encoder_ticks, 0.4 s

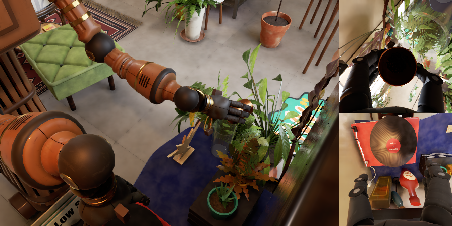R joints 51 -15 62 -10 -114 -83, 681 -99 379, 0 0 -100, 0 100 0, 126, tips 0 -75 145, 23 74 147, 0 74 147, -23 74 147. L joints 23 7 65 -44 -58 15, 687 457 205, 47 68 -56, -85 18 -50, 55, tips 0 39 145, 23 -23 147, 0 -34 146, -23 -32 146. Torso joints 638. Camera 899 -189 956, -40 51 -76, 79 62 0
2630,1882,2756,1935,751,1108,126,0,-75,145,23,74,147,0,74,147,-23,74,147,2306,2124,2790,1545,1383,2222,55,0,39,145,23,-23,147,0,-34,146,-23,-32,146,638

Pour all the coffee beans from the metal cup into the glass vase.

2630,1882,2757,1935,751,1108,126,0,-75,145,23,74,147,0,74,147,-23,74,147,2299,2087,2737,1331,1417,2335,41,0,30,143,23,-19,145,0,-28,145,-23,-27,145,638
